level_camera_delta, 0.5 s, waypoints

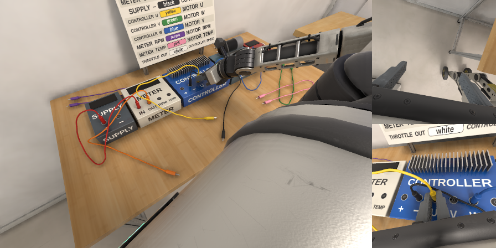R 58 393 518, -57 64 51, 67 0 74, 11. L -487 261 -176, -11 98 17, 83 0 56, 110. Base. Head -43 54. Camera 477, 0 81 58, 100 0 0

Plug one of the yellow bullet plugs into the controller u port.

R500517500499500499489 L500500501500500500500 B500500500
